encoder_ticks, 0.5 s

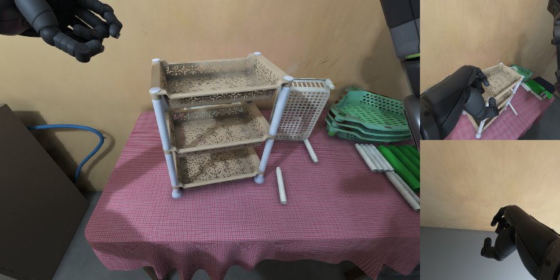R joints 113 20 -45 72 -33 -58 -70, 599 -283 761, 3 -65 76, 97 20 13, 17, tips 17 24 106, 17 70 107, 6 43 74, -10 40 66, -21 39 60. L joints 96 55 -37 108 102 -70 60, 464 143 437, -5 -79 -61, -96 20 -18, 17, tips 17 -24 107, 17 -70 108, 6 -44 74, -10 -40 66, -21 -39 59. Torso joints 175. Base. Head 0 31. Camera 172 1 513, 75 0 -66, 0 -100 0
3332,2271,1533,2872,1668,1385,1247,17,17,24,106,17,70,107,6,43,74,-10,40,66,-21,39,60,3144,2677,1630,3275,3214,1248,2730,17,17,-24,107,17,-70,108,6,-44,74,-10,-40,66,-21,-39,59,175,0,0,2048,2049,2406

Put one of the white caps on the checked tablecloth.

3272,2196,1693,2832,1810,1198,1430,17,17,24,106,17,70,107,6,43,75,-10,40,66,-22,39,60,3395,2509,1368,3245,3007,931,2879,17,17,-24,107,17,-70,108,6,-44,75,-10,-40,66,-21,-39,59,177,0,0,2048,2049,2406
